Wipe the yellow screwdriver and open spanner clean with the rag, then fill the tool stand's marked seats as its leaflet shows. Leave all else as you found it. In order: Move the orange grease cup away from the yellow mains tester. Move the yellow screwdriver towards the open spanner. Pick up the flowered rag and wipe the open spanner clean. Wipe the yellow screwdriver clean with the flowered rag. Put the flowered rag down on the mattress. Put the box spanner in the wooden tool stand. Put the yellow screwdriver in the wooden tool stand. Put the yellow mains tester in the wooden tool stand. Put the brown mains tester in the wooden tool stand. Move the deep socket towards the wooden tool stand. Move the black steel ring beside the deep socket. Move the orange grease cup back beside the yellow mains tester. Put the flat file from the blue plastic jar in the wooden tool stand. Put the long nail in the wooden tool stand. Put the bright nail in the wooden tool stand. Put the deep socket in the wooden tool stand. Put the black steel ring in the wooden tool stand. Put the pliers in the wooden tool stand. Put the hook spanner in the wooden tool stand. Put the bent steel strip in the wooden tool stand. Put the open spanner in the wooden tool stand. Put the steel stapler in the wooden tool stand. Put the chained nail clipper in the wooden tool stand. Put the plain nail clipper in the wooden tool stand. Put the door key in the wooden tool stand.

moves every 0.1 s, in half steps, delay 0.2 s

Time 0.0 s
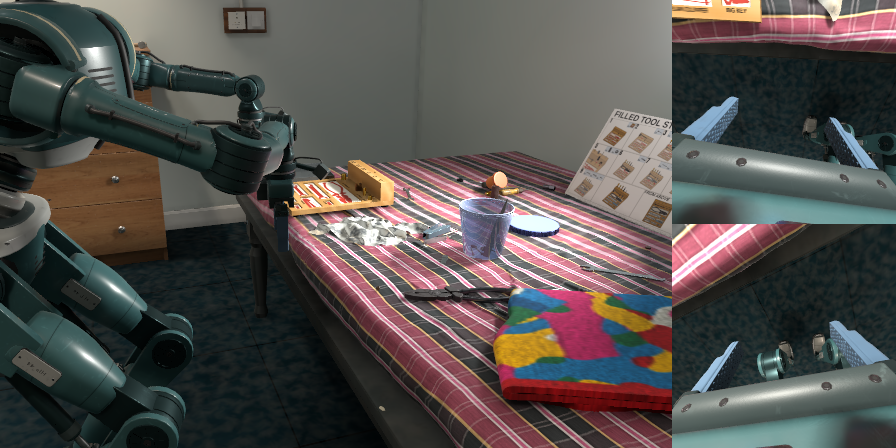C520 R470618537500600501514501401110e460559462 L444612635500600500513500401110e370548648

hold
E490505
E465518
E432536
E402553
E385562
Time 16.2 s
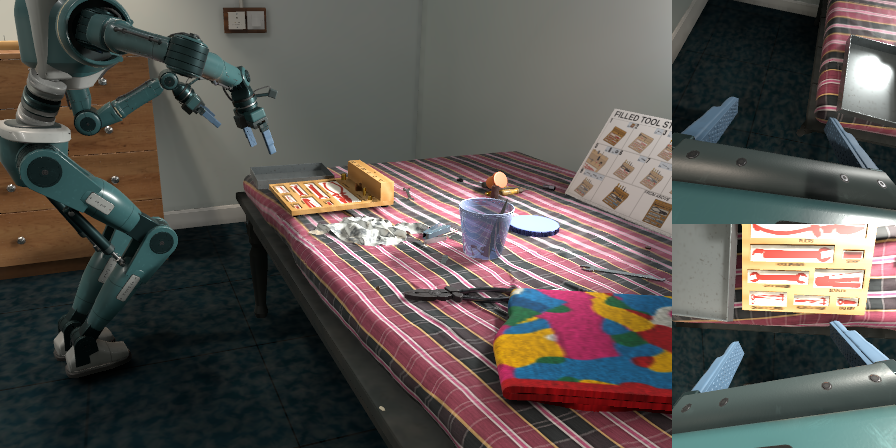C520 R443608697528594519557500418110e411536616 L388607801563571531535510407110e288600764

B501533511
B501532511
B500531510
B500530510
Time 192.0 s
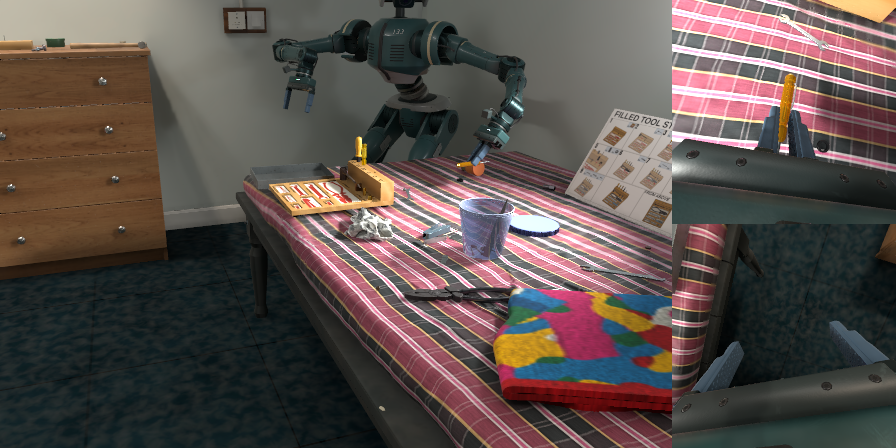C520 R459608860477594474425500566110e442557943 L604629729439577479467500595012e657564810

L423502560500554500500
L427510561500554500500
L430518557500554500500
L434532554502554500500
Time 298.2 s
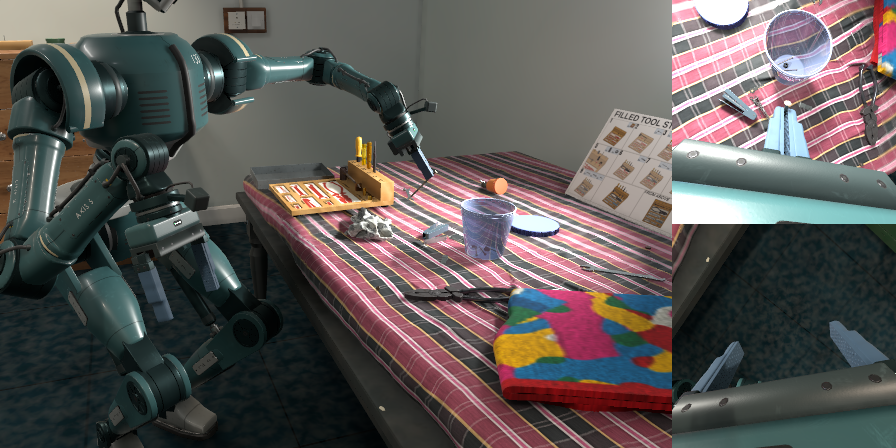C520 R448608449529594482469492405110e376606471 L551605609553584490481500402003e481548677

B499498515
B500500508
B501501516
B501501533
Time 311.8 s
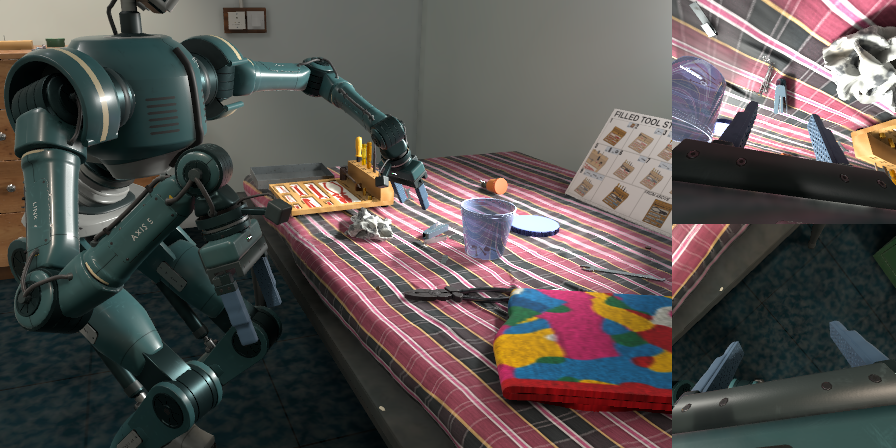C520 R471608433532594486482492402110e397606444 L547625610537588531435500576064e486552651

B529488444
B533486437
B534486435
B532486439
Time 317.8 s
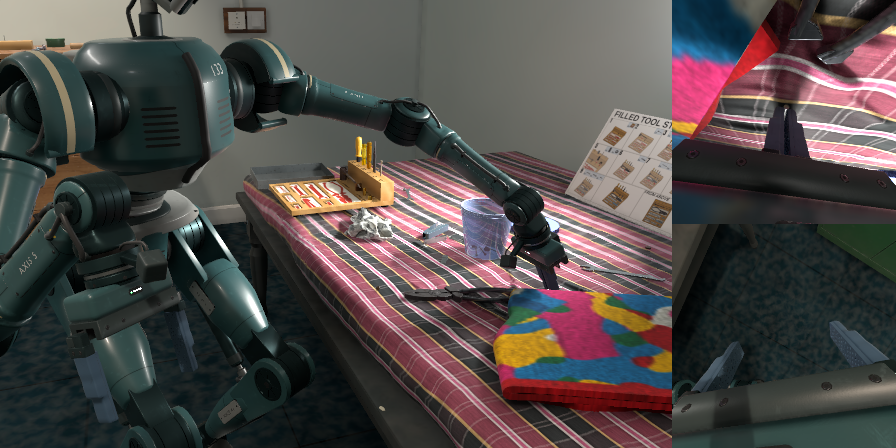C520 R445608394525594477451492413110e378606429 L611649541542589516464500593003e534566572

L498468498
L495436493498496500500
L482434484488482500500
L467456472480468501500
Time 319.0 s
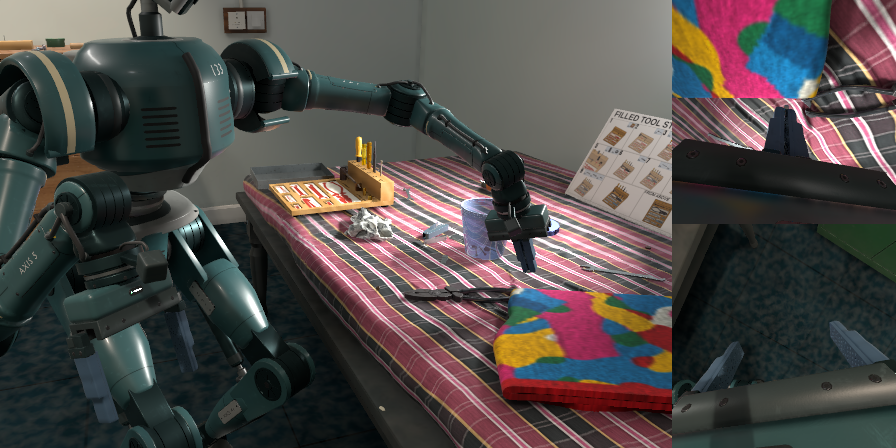C520 R445608394525594477451492413110e378606429 L590630523535594502414531541002e534558584

L449480455469450502500
L449480455469450502500
L449480455467450502500
L449480457467450502500
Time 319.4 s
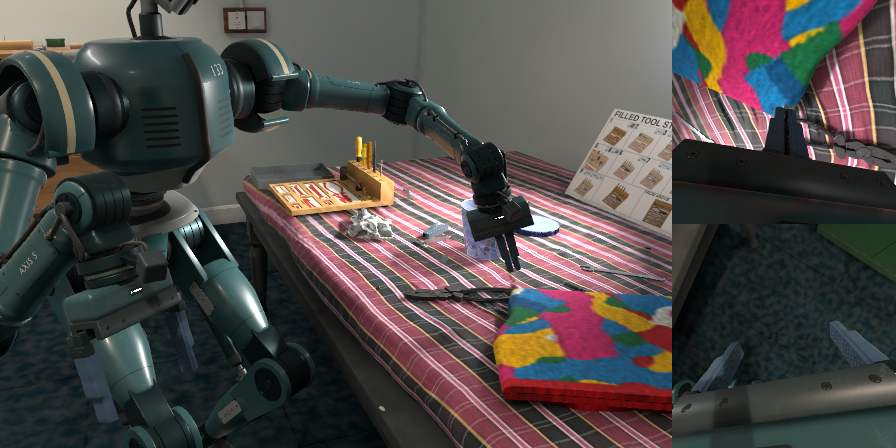C520 R445608394525594477451492413110e378606429 L578625513535594493406535498002e533558586

L451478457469448502500
L451478455469448504500
L449480455467450502500
L451478457467450502500e504502486
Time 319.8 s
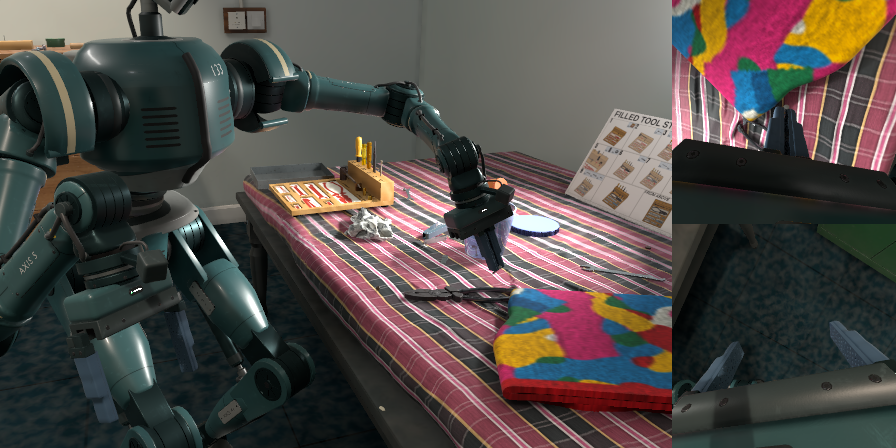C520 R445608394525594477451492413110e378606429 L569621505538592486413530460002e533559586

L451478459469450502500e505504478
L451478457469450502500
L451478457469450502500
L454480462471454502500
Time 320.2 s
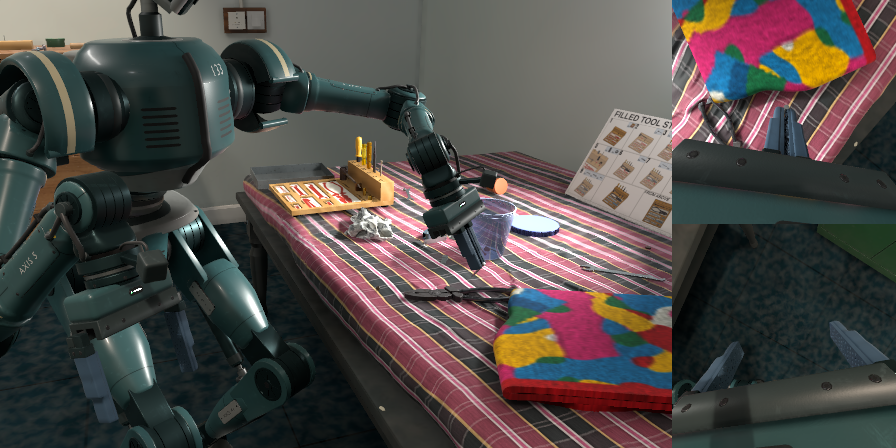C520 R445608394525594477451492413110e378606429 L556615494544587479439512422002e534562581

L473488476482470502500
hold
hold
hold
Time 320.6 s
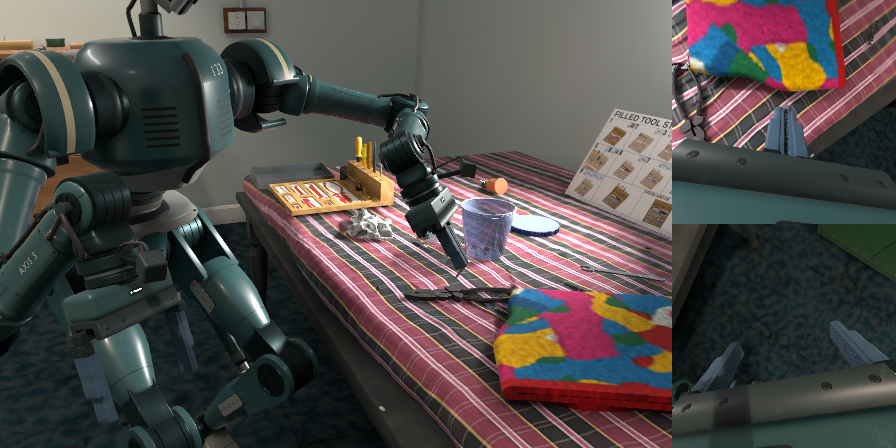C520 R445608394525594477451492413110e378606429 L550612488549584477458500409002e534565576

hold
B495503502
B485508505
B475513509
B465518513
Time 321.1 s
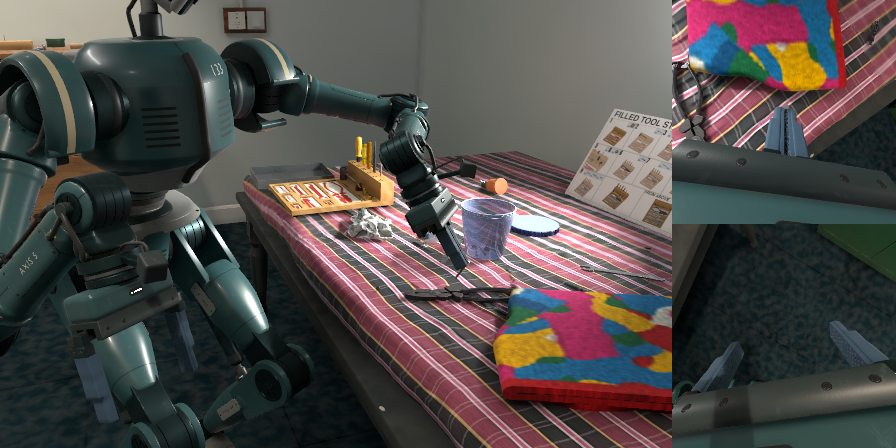C520 R445608395525594477451492413110e378606432 L550613491549585478458500409002e533565579

B457523516
B451526518
B447528519
B444529520
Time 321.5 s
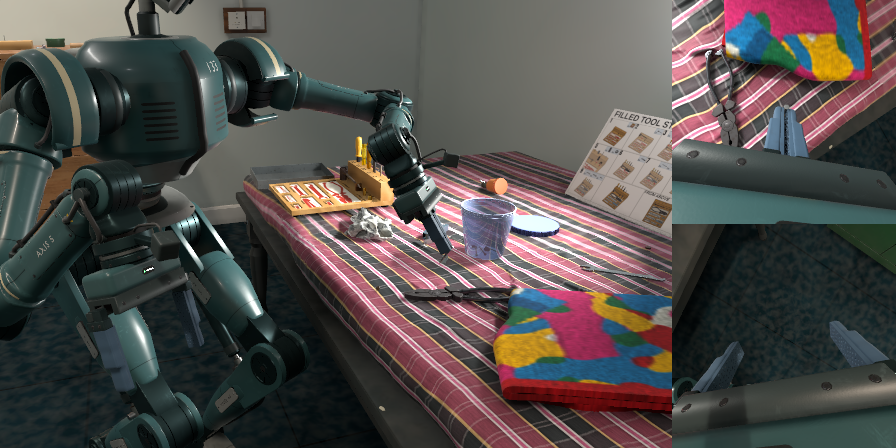C520 R444608414526594478455492411110e375606449 L545613514550584480462500407002e523565604

B443529521
B444529521
B448528519
B453525517
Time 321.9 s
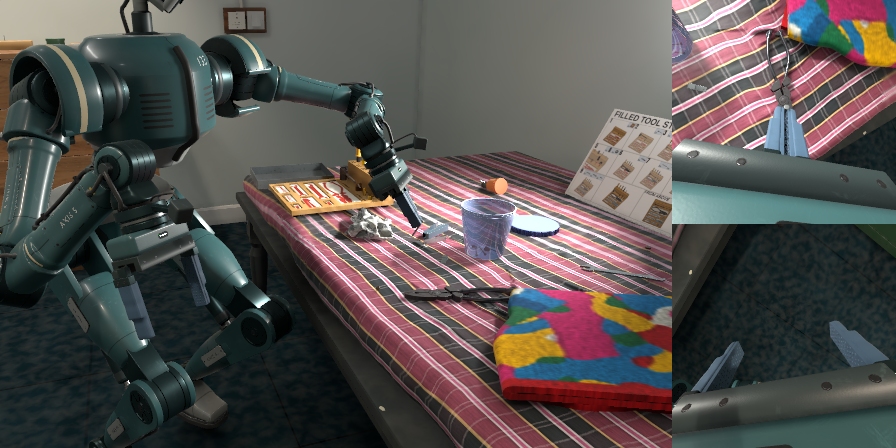C520 R441608439528594480460492409110e372606467 L537613544551584482467500406002e512565629

B459521515
B468517512
B477512509
B487507505
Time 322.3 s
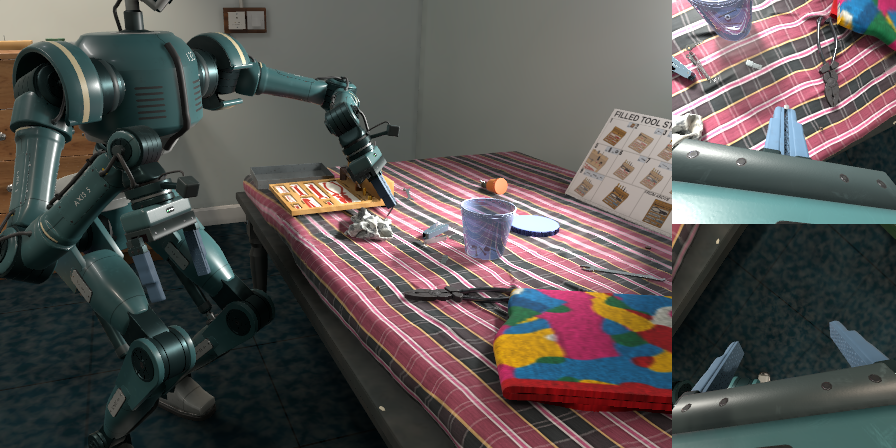C520 R437608463529594481465492407110e366606488 L527613573552584485472500404002e498565657

B495503502
B497504502
B494508504
B488514506
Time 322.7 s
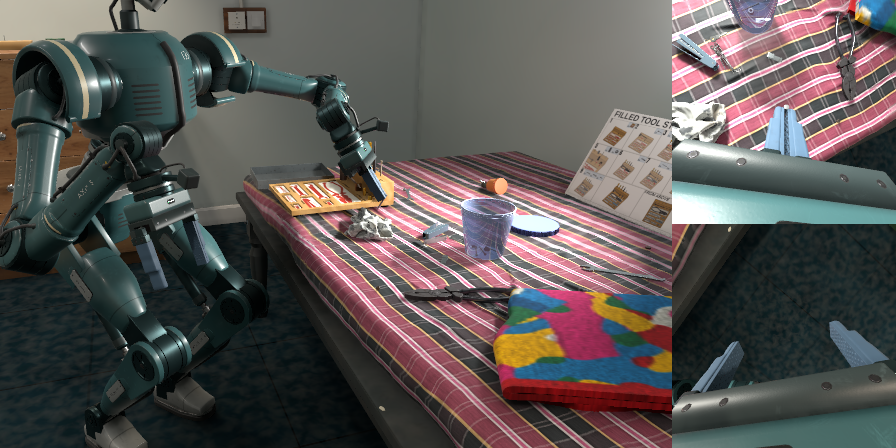C520 R436608471529594481467492406110e364606494 L524613583552584486474500403002e493565666

B483519508
B479523511
B476526513
B473529514
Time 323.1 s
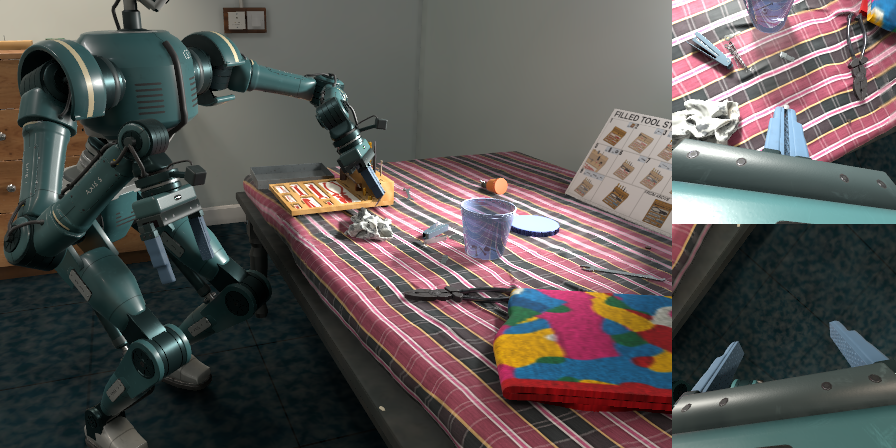C520 R437608481529594482469492405110e366606504 L523613594552584487476500403002e489565679

B471532515
B469534516
B468535516
B468536517
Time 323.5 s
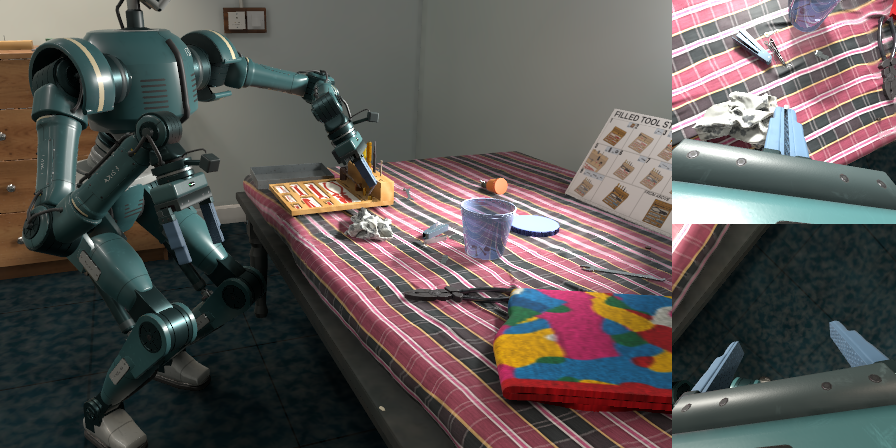C520 R439608501530594484473492404110e366606522 L519613618553584490481500402002e482565703

B468536517
B469535516
B470533515
B472531515
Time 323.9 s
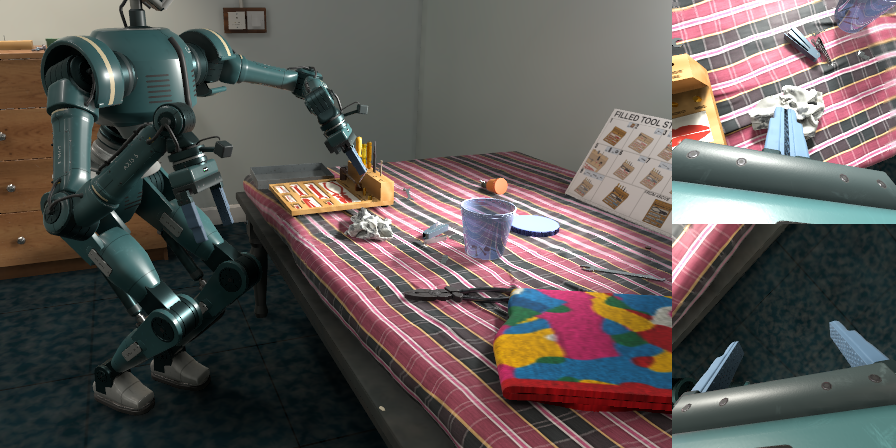C520 R440608525531594485478492403110e366606542 L514613647553584492486500401002e472565728

B475528514
B478524512
B481521510
B485517507
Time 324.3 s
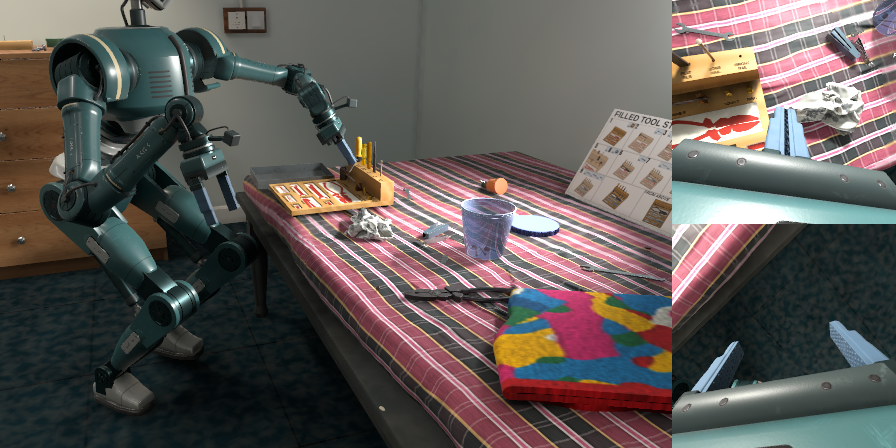C520 R440608543532594486482492402110e366606555 L509613668553584494489500401002e466565745

B489512505
B494507503
hold
hold
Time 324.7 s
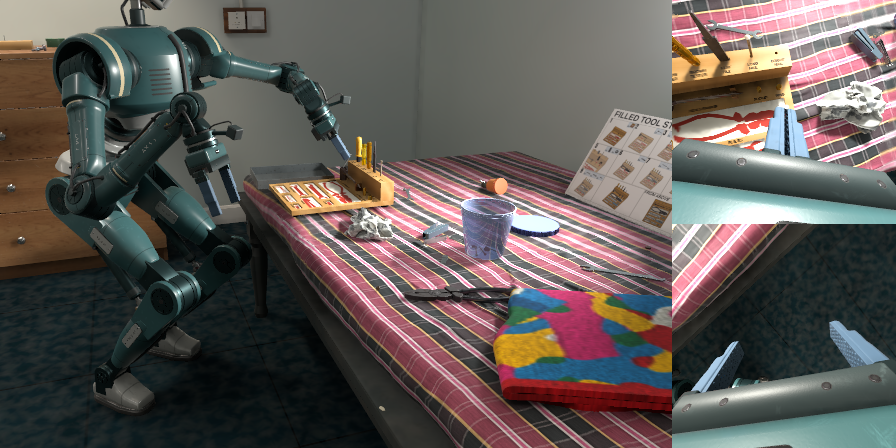C520 R439608556532594487484492402110e365606566 L505613681553584496492500400002e460565758

hold
hold
L554500504
L611500509
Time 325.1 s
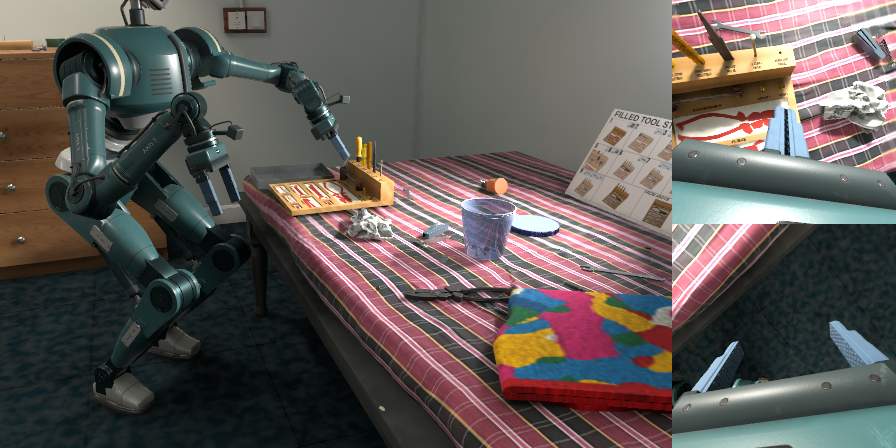C520 R440608556532594487484492402110e365606566 L505613682553584496492500400002e460565758

L630500510
L624500509499500497500
L593516508
L558532506e509506475
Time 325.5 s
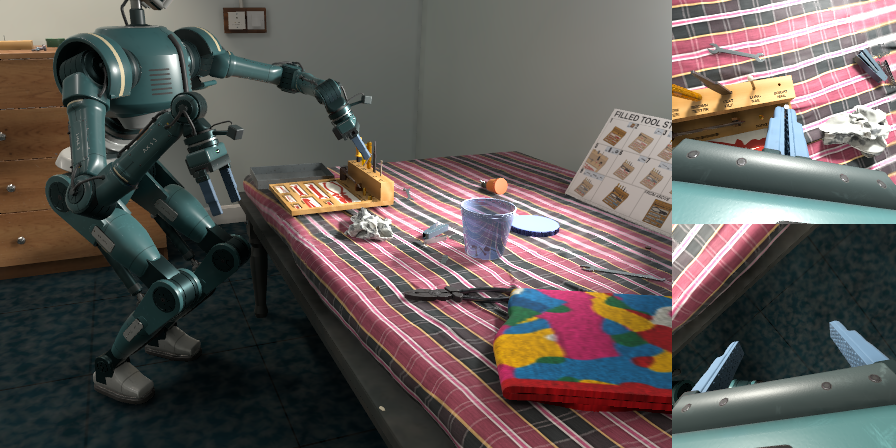C520 R439608556532594487485492402110e365606566 L528613683553585496492500400002e463564751

L528524503
hold
hold
hold
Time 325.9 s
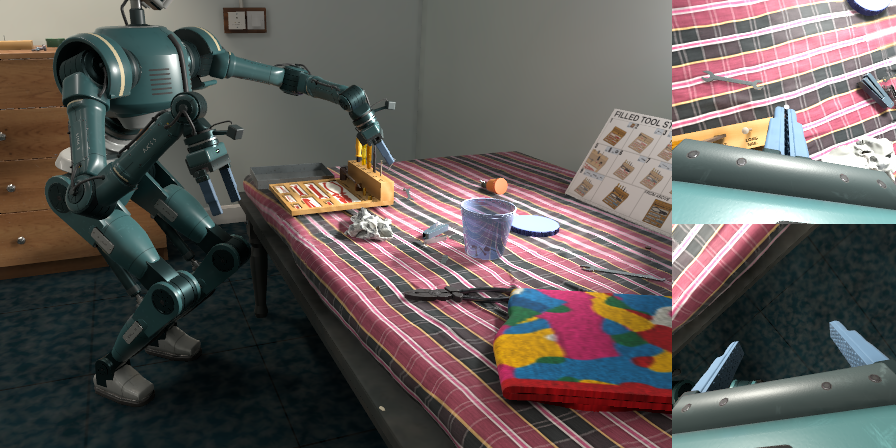C520 R440608556532594487485492402110e365606566 L539617684554584496492500400002e465565747

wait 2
L501500498
hold
L501500498
hold
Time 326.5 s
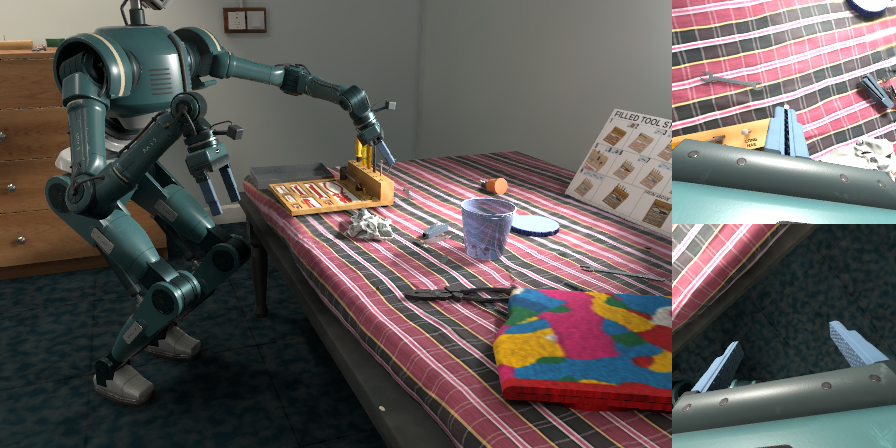C520 R439608556532594487485492402110e365606566 L539618684554584496492500400002e465565747

hold
L497500501500500487500
L493502501498500474500
L490504502498500470500
L492500503499500468500
